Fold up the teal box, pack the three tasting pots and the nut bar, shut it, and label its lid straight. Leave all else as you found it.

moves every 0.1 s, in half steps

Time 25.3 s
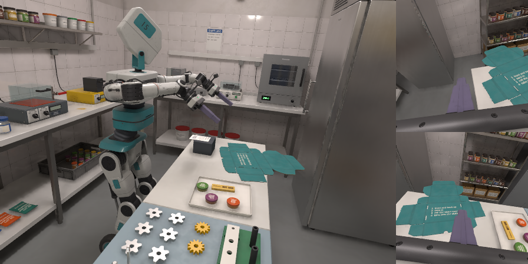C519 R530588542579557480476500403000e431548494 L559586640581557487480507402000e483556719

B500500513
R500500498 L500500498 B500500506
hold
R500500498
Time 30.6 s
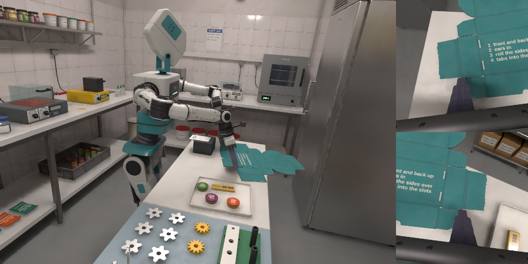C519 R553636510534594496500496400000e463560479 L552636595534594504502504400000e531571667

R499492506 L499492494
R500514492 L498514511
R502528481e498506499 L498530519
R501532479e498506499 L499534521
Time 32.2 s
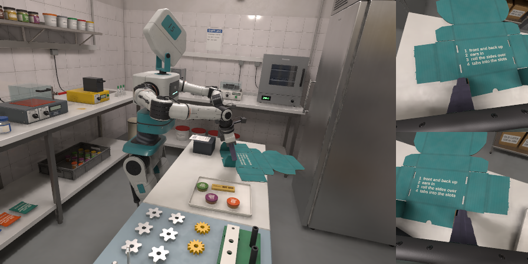C519 R553632526533592520504520402000e463561479 L552632579534592480498480402000e531573667

R500520543515498501500 L502520458485502499500
R499528537 L501528463
R498532527 L499532471
R498532519 L501530479
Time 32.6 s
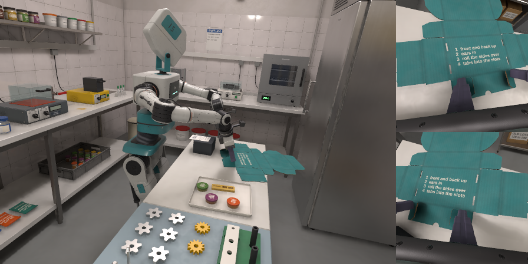C519 R553638533533591525505524403000e465563480 L552638572534591476497476403000e530577663

R499528513 L501528487
R499524506 L501524494
R500512502e502500501
Re502496501
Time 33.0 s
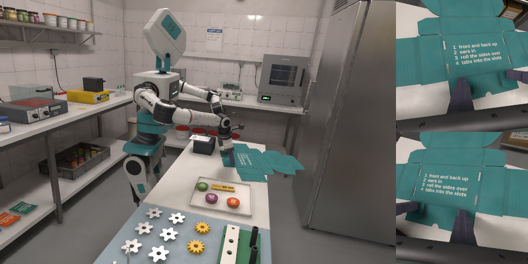C519 R553641534533591525505524403000e466565481 L552641570534591476497476403000e529579662

hold
hold
R500460484 L500458518
R506418464 L503416536
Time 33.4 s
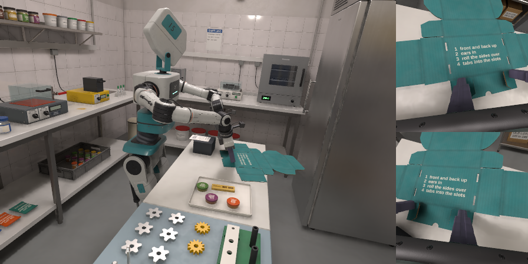C519 R553635532533591525505524403000e466563481 L553635573534591476497476403000e530578663

R529410448498500499500 L525410554502500500500
R555436439495500497500 L550436564506500499500
R584466439488502493500 L580466567513496495500
R601488441479506489500e558488535 L598486567520494491500
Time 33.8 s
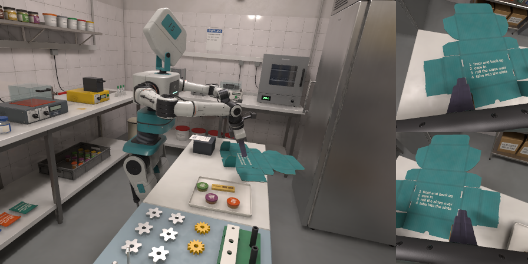C519 R566624519536591519505518402000e469559482 L566623586537591483498482402000e531570672

R610496443474506486500e564488544 L606496563526494488500e503468495
R611502447474506486500e563496549 L605504561526494488500e504476485
R600522455478506487500e560508551 L596522549522494489500
R587542467481506488500e553522551 L581542536518496489500
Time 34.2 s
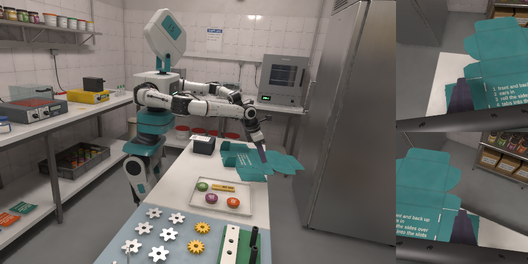C519 R588626508544590502501501400000e483559493 L588627598545589500501500400000e532566669

R563544479487504491500e540526540 L559542523511498493500
R540532488 L538532511
R519516495 L517516504
hold
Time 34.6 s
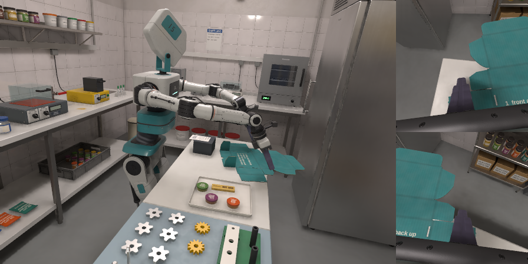C519 R596632506547588498500497400000e490563500 L595632600546589503502503400000e531568666

hold
hold
L500500500
hold
R502516500 L500516500
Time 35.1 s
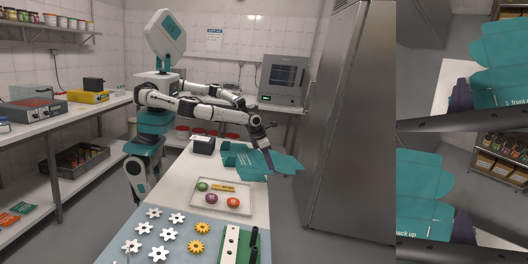C519 R596632506547588498500497400000e490563499 L595632600546588503502503400000e531568666

R503546503 L501546498
R501558506 L501558496
R499544506 L501542494
R500522510 L500522490
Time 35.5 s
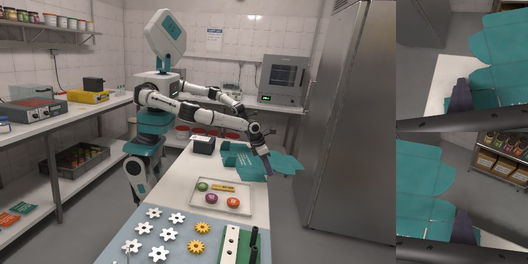C519 R596642507547588498500497400000e491568501 L595642599546589503502503400000e531573664

R499508515 L501508485
R499496515 L501496485
R500482508 L500482490
R500472508 L500472492
